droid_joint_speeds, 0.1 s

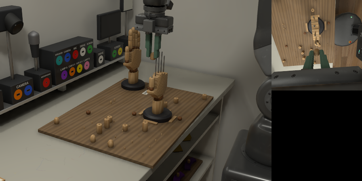R joints 5 19 92 0 69 -92, 465 -102 261, 0 0 -100, -100 6 0, 16. Torso joints 480. Base. Camera 55 940 585, 38 -85 -38, -91 -42 3

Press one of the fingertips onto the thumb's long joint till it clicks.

[0.00, 0.05, 0.06, 0.00, -0.11, 0.00, 1.00, 0.000, 0.000, 0.000, 0.00]
